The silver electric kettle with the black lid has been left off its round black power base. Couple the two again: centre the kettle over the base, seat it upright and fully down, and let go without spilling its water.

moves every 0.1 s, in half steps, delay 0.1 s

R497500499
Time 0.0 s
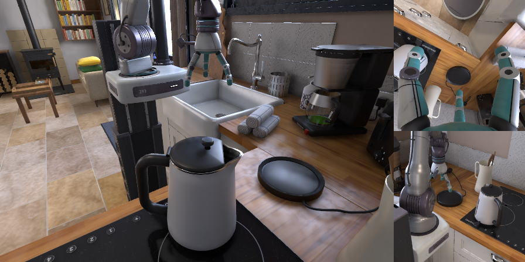C528 R506539408500600500585500553119t500431623i559534623m441534623e468446430

Rt500497499i503502499m497502499
Rt500487494i511506494m489506494
Rt500476485i521512485m479512485
Rt500472479i525514479m475514479
Rt500479481i520512480m480512480
hold
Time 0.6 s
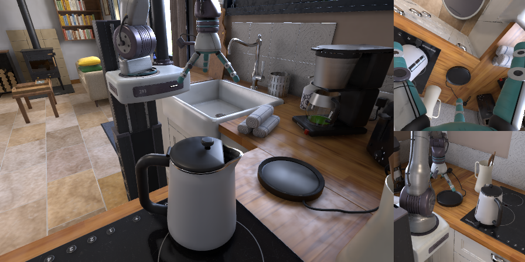C528 R506539408500600500585500553119t500403604i583548606m417548606e468446430

hold
hold
hold
R498500497
R497500483t500498498
R496500467499502498500
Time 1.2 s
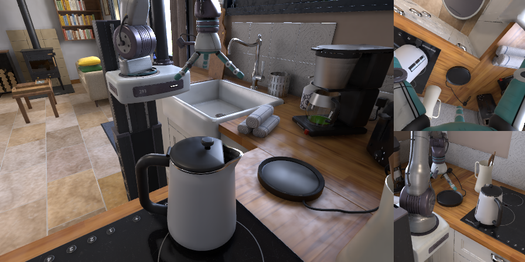C528 R506539407500600500585500553119t500400601i587550600m413550600e468446429

R492502441498504497500
R490502419498506497500
R486504401498508497500
R486504389495508496500
R485506385495508496500
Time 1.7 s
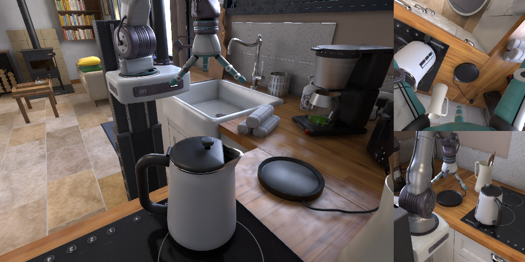C528 R504540390502600498587499549119t500399600i587550600m413550600e470449420

R485504385495508496500
R483504386493508497500
R483504386492508495500
R483506386493508497500
R485504387493508497500
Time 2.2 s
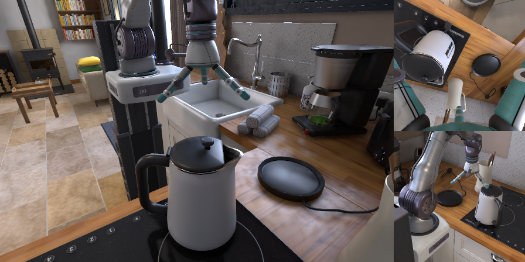C528 R502541361504600494590499543119t500399600i587550600m413550600e471458404

R484504395493508497500
R484504406493508497500
R486502428493506497500
R490500450
R494500475
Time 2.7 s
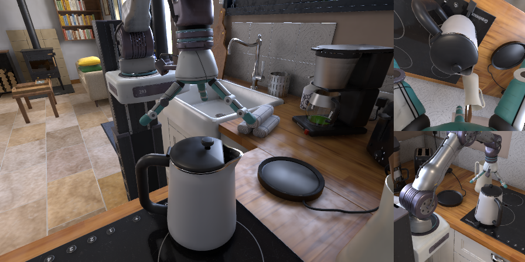C528 R499542339505599490593499538119t500399600i587550600m413550600e472468392

hold
hold
hold
hold
hold
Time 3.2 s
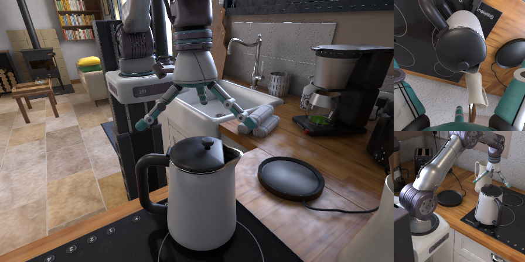C528 R499542336505599489593499538119t500399599i587550600m413550600e472469391

R496498500
hold
R494498501
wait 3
R498512501500502500500t500501501i498499502m502499502
R500526500499504498500t500505506i492496509m508496509
R500548500t500506506i491495509m509495509
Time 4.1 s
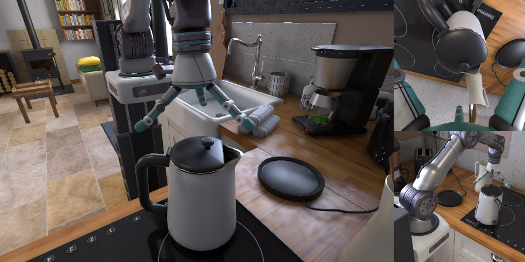C528 R499544336505599489593499537119t500400601i584549604m416549604e472469391

R497560499t500511508i493496506m507496506
R497558499t500509505i498499501m502499501
R496548500t500503500i501500498m499500498
R497532502t500500497
R497522502t500506503i507504493m493504493
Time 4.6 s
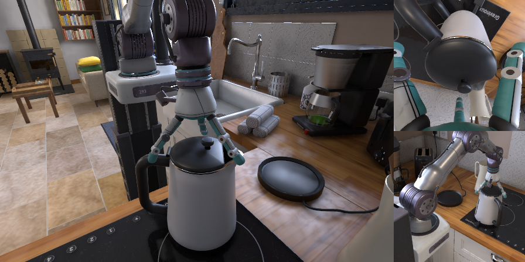C528 R499557336505599489593499536119t500411610i575543614m425543614e473474387

R498516501t500508504i499499500m501499500
R498514501t500504503i509505490m491505490
Rt500501502i499500499m501500499
R497502502i502501497m498501497
hold
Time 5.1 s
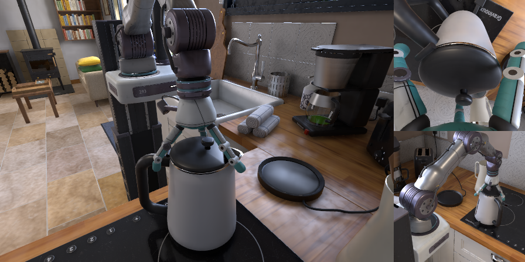C528 R499560336505599489593499536119t500417614i576544613m424544613e474475387

Rt500506504i508505491m492505491
Rt500507504
R497498499t500507504i510506489m490506489
Ri509505489m491505489
Rt500503502
